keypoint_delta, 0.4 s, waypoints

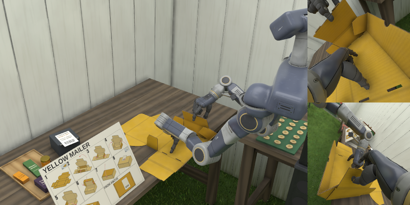R 239 957 1497, -30 94 -19, -79 -35 -50, 34, tips 16 13 125, 15 81 125, 6 44 74, -10 40 66, -21 39 59. L 134 1092 1449, 1 100 2, -62 3 -78, 74, tips 17 15 121, 15 -103 124, 6 -44 74, -10 -40 66, -21 -39 60. Base. Camera 1904, 0 50 87, 100 0 0

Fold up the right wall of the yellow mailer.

R482533480493498494500500499t499500499m500500501r500500501l500500500 L502516498507497506489501483t496493502i501513503m500500499r500500500l500500500 B500500500
